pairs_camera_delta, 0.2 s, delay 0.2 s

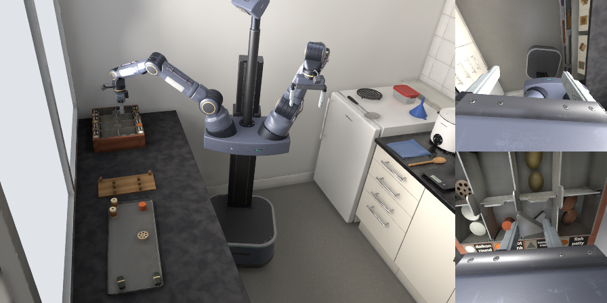R -616 -245 2298, -4 83 56, -28 -55 79, 41. L 326 -200 1640, -5 83 56, -100 -5 -1, 110. Base. Camera 1248, 5 -83 -56

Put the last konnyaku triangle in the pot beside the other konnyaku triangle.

R: position x=-4 y=-1 z=+21 rotation rx=+0.2 ry=-0.1 rz=+0.1 grip=-1 | L: position x=+0 y=+0 z=+0 | base forward=+0 left=+0 turn_left=+0.0
